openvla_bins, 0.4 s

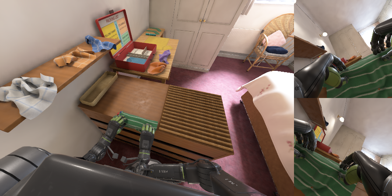R -14 193 632, 4 -34 94, 15 -93 -34, 16, tips 15 30 125, 21 61 126, 4 62 126, -13 62 122, -27 59 109. L -148 157 660, 47 -26 84, -15 92 37, 23, tips 15 -27 124, 20 -65 125, 4 -66 125, -13 -62 122, -28 -63 109. Base. Head 12 50. Camera 1308, 0 -64 -77

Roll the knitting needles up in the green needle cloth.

128 128 128 128 128 128 32 128 129 127 128 126 127 128 127 128 129 129 129 128 127 128 128 128 128 128 128 128 53 128 126 128 128 128 128 128 129 128 128 128 128 128 128 128 128 128 128 128 128
